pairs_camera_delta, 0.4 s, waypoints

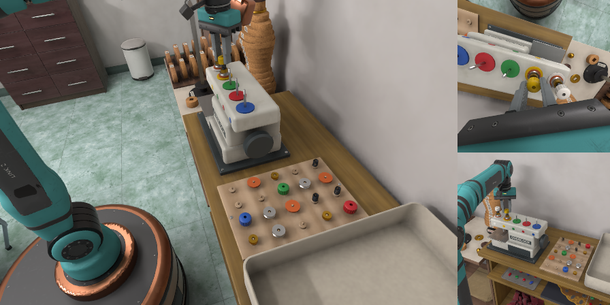R -17 -261 737, 8 74 67, -71 -43 56, 25. Camera 530, -8 -73 -67

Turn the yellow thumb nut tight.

position x=+0 y=+0 z=+0 rotation rx=+4.9 ry=+45.3 rz=+41.6 grip=-6
